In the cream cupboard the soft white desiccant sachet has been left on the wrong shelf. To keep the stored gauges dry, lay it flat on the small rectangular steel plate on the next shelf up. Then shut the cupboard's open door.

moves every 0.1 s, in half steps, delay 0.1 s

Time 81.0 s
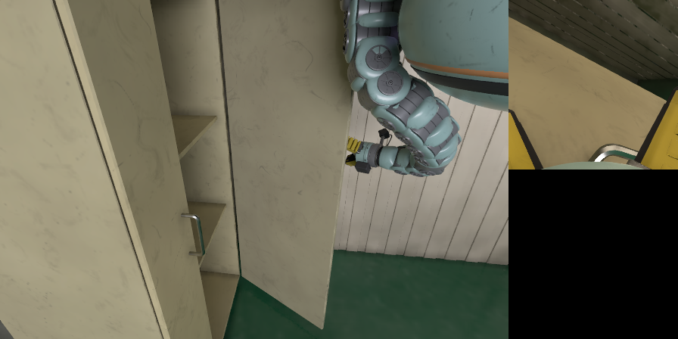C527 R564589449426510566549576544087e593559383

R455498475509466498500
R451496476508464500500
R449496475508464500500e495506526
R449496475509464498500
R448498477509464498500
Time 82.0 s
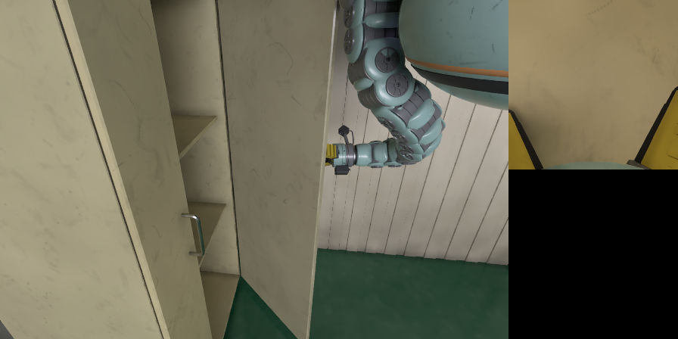C527 R537587437401505511512567573087e591561397

R426506475487470486500
R426504477486470484500
R427506479487472482500
R426506481487472480500
R427504487488474478500
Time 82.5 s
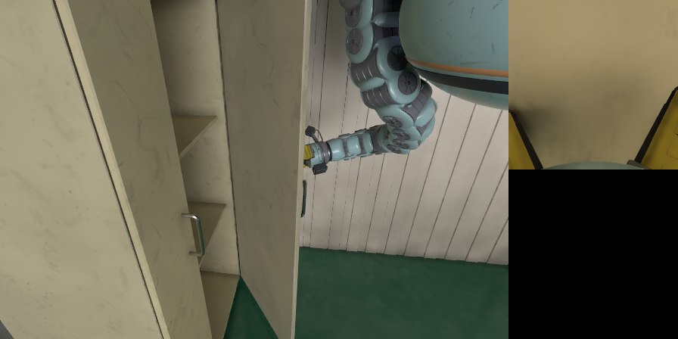C527 R518588430403516482500574568087e586561407

R429504492490474478500
R432504497491474479500
R430504499490476478500
R417504491488486478500
R405504483485498481500
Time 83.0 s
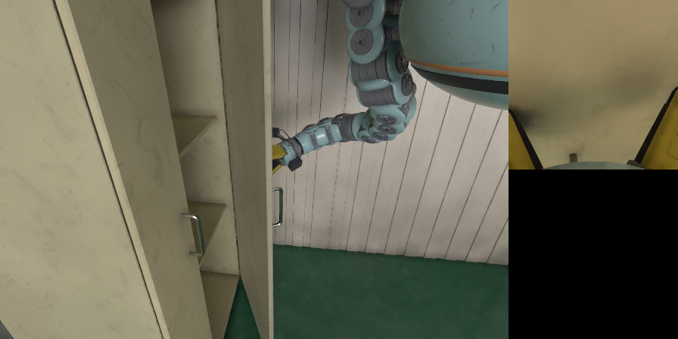C527 R500590427415530458499580560087e574561423

R402504478482510484500
R410506481482518489500
R425504485484518491500
R438504491488516492500
R451502496490512493500
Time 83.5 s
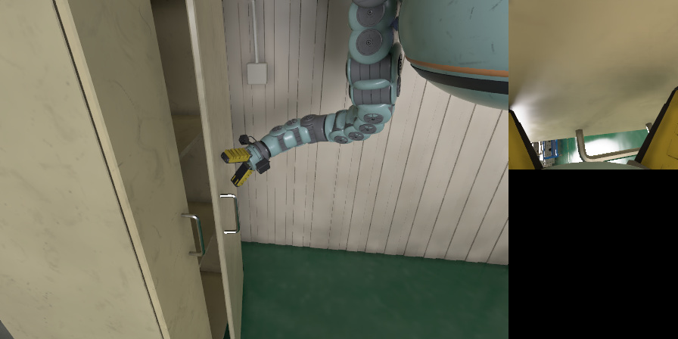C527 R477591422416534458512588547087e557563427

R463502500493512496500
R475502501495508496500
R482502499495506496500
R487500501
hold
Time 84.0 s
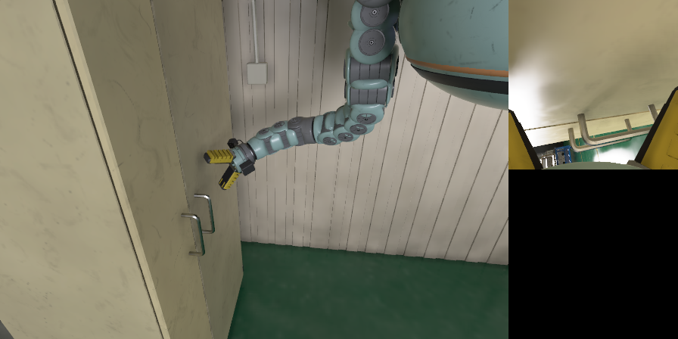C527 R468591422414534462518590539087e550563427

hold
hold
R524502494
R550502491500502500500
R565504490
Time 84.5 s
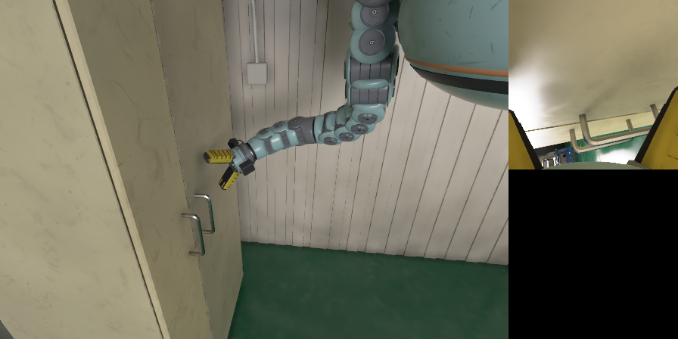C527 R469591421414534463519590538087e551563427

R561502490e556500479
R536500491
R514500496
hold
hold
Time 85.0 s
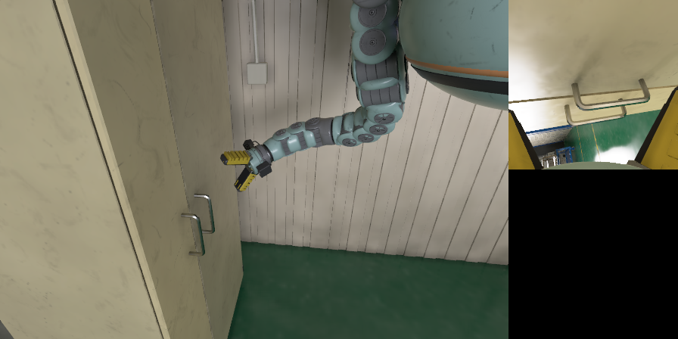C527 R479591419414534463520590538087e562563424

hold
hold
hold
hold
hold
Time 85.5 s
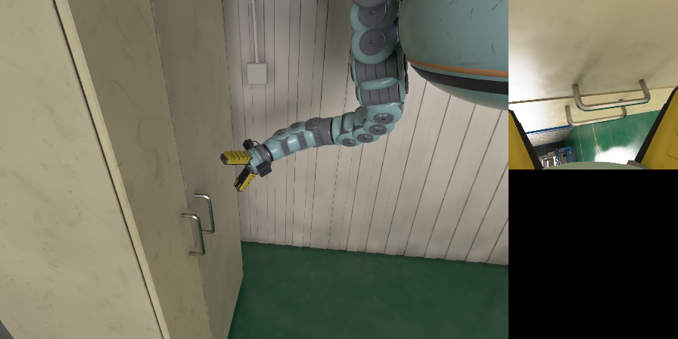C527 R479591420414534463520590538087e562563424

hold
hold
hold
hold
hold
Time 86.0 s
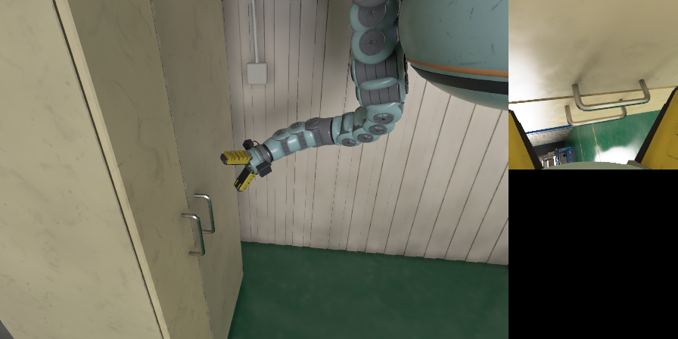C527 R479591420414534463520590538087e562563424

done
